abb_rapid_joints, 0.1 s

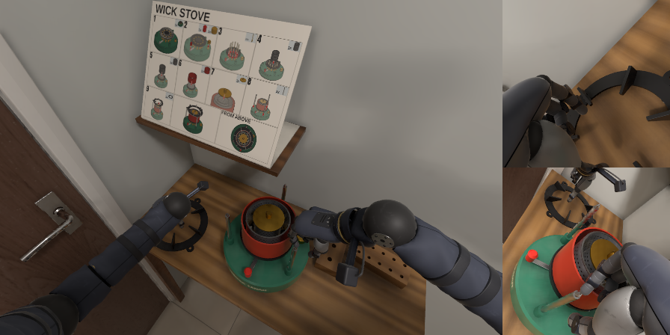R joints 36 41 -53 127 53 -71 4, 396 -60 246, 0 0 -100, 45 89 0, 13, tips 15 27 125, 15 67 126, 6 43 74, -10 40 66, -21 40 59. L joints 14 30 -28 90 -5 -84 85, 517 349 68, 2 1 -100, -53 -85 -2, 41, tips 15 -8 125, 15 -86 126, 6 -44 74, -10 -40 66, -21 -39 60. Torso joints 828. Base. Camera 130 16 771, 68 12 -72, 18 -98 0
T_ROB_R: MoveAbsJ [35.6,41.1,-52.9,127.4,53.1,-71.2,4.3], vmax, fine, tool0;
T_ROB_R: g_MoveTo 12.6;
T_ROB_R: Set_thumb [15.2,27.4,124.7];
T_ROB_R: Set_index [14.9,66.6,125.7];
T_ROB_R: Set_middle [6.3,43.3,74.0];
T_ROB_R: Set_ring [-10.1,40.5,65.8];
T_ROB_R: Set_little [-21.2,39.5,58.8];
T_ROB_L: MoveAbsJ [13.9,30.0,-28.1,90.2,-5.4,-84.1,84.9], vmax, fine, tool0;
T_ROB_L: g_MoveTo 41.5;
T_ROB_L: Set_thumb [14.8,-8.3,124.6];
T_ROB_L: Set_index [15.2,-85.8,125.6];
T_ROB_L: Set_middle [6.1,-43.8,74.3];
T_ROB_L: Set_ring [-10.2,-40.4,66.1];
T_ROB_L: Set_little [-21.5,-39.1,59.7];
Set_torso [828.4];
Set_base [0.0,0.0,0.0];

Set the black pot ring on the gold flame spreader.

T_ROB_R: MoveAbsJ [30.2,49.5,-51.0,131.2,54.5,-65.9,1.6], vmax, fine, tool0;
T_ROB_R: g_MoveTo 12.7;
T_ROB_R: Set_thumb [15.4,26.9,124.7];
T_ROB_R: Set_index [15.2,67.1,125.7];
T_ROB_R: Set_middle [6.4,43.7,73.5];
T_ROB_R: Set_ring [-10.2,40.4,66.1];
T_ROB_R: Set_little [-21.6,39.6,58.3];
T_ROB_L: MoveAbsJ [10.1,35.0,-30.3,95.3,-3.6,-77.8,81.9], vmax, fine, tool0;
T_ROB_L: g_MoveTo 41.8;
T_ROB_L: Set_thumb [14.8,-8.0,124.6];
T_ROB_L: Set_index [15.2,-85.9,125.7];
T_ROB_L: Set_middle [6.1,-43.8,73.7];
T_ROB_L: Set_ring [-10.2,-40.4,66.2];
T_ROB_L: Set_little [-21.1,-39.1,59.8];
Set_base [-0.1,-0.1,0.0];
